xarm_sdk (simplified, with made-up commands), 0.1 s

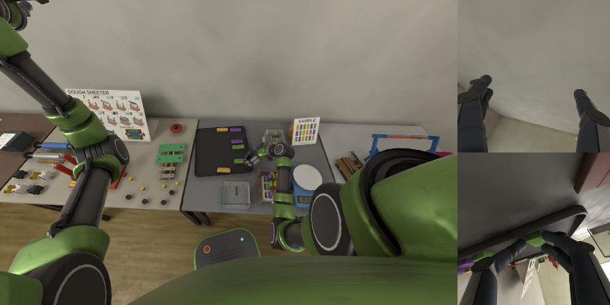R 509 -220 23, 12 73 -67, -91 35 21, 23, tips 0 -20 145, 12 21 147, -12 19 146. L 713 346 728, 94 17 28, 26 16 -95, 126, tips 0 75 145, 12 -74 147, -12 -74 147. Base. Head -14 57. Camera 101 -16 782, 53 -13 -84, -24 -97 0
right.set_servo_cartesian([509.1, -220.5, 23.1, 162.6, 45.3, -123.4])
right.set_gripper_position(155)
right.move_thumb(0.0, -20.2, 144.8)
right.move_index(11.5, 20.8, 146.7)
right.move_middle(-11.5, 19.0, 146.4)
left.set_servo_cartesian([713.3, 346.1, 728.2, -73.3, 6.3, -78.1])
left.set_gripper_position(850)
left.move_thumb(0.0, 75.2, 145.4)
left.move_index(11.5, -74.1, 146.5)
left.move_middle(-11.5, -74.1, 146.5)
base.move(0.0, 0.0, 0.0)
head.move(-13.9, 57.0)

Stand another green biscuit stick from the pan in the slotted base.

right.set_servo_cartesian([508.0, -219.8, 20.4, 162.3, 45.1, -123.7])
right.set_gripper_position(36)
right.move_thumb(0.0, -15.4, 143.0)
right.move_index(11.5, 14.7, 144.8)
right.move_middle(-11.5, 15.2, 144.6)
left.set_servo_cartesian([714.2, 345.8, 727.9, -73.4, 6.3, -78.1])
base.move(-0.3, -0.1, 0.0)
head.move(-13.7, 56.9)
